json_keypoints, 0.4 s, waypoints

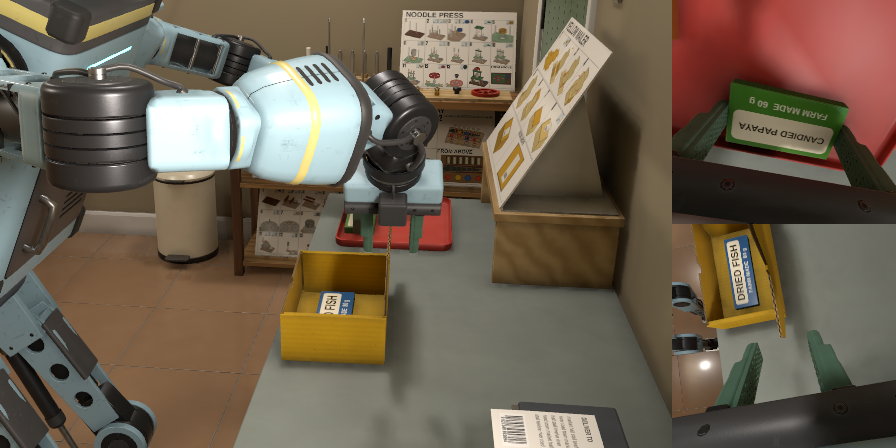R 569 -181 216, -2 47 -88, 100 5 0, 45. L 483 414 20, -1 -1 -100, 2 -100 1, 100. Base. Camera 608 -1147 610, -10 93 -36, 99 11 1
{"right": {"points": [572.0, -236.8, 322.3, 536.9, -182.4, 216.1, 601.7, -179.0, 216.3]}, "left": {"points": [483.8, 414.9, 139.6, 484.1, 354.5, 20.0, 482.0, 474.0, 19.3]}, "base": [0.0, 0.0, 0.000]}

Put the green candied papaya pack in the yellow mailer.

{"right": {"points": [572.0, -236.8, 322.3, 536.9, -182.5, 216.2, 601.7, -179.0, 216.4]}, "left": {"points": [484.1, 414.9, 180.4, 484.4, 356.2, 60.6, 482.4, 472.6, 60.1]}, "base": [-0.1, 0.0, 0.000]}
